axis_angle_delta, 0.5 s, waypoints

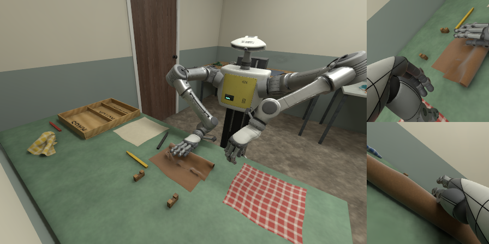R 690 -36 811, 62 -2 -79, 79 -2 62, 38, tips 31 106 100, 28 154 105, 5 166 110, -19 156 106. L 663 198 944, 0 0 -100, -89 45 0, 32, tips 15 -27 134, 25 -75 135, 6 -75 136, -11 -75 132. Base. Camera 1235 318 1410, -72 -49 -50, -58 82 3

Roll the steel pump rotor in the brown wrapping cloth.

right position: -2.0 0.1 -0.1; gripper: 4.0; thumb: -0.1 -0.2 0.2; index: 0.0 0.0 0.1
left position: 0.0 0.0 0.0; gripper: 3.2; thumb: 0.0 0.1 0.0; index: 0.0 0.0 0.0; middle: 0.0 0.0 0.0; ring: 0.0 0.0 0.0
base: 0.0 0.0 0.0
